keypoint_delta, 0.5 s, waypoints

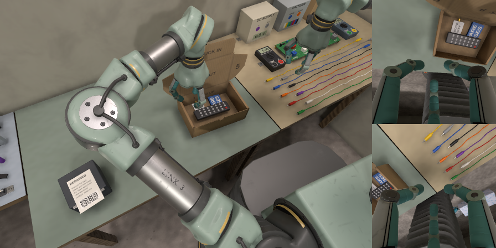R 395 543 579, 0 100 0, 78 0 -62, 44, tips 0 -30 146, 26 15 146, -26 15 146. L 19 538 426, 0 100 0, 45 0 89, 44, tips 0 30 147, 26 -15 146, -26 -15 147. Base. Camera 763, 1 85 52, 100 -1 0

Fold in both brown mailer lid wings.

R374469521491499482502500518t500500500i500500500m501500500 L419479576510501499493501499t500500500i500500500m500500500 B500500500
